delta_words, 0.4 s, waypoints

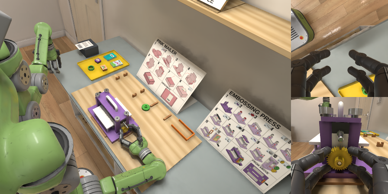R -27 835 510, -61 5 79, 78 -6 62, 30, tips 19 -22 146, 18 23 146, -18 24 146, -18 -24 146. L -481 781 888, 0 100 -1, -15 1 99, 34, tips 19 25 147, 18 -25 147, -18 -25 147, -18 25 146. Base. Camera 895, 7 74 67, 100 -9 0

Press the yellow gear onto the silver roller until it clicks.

R right 0 tipaway 0 open 18t499489500i500511500m500511500r500490500 L right 0 tipaway 0i500500500m500500500r500500500 B500500500
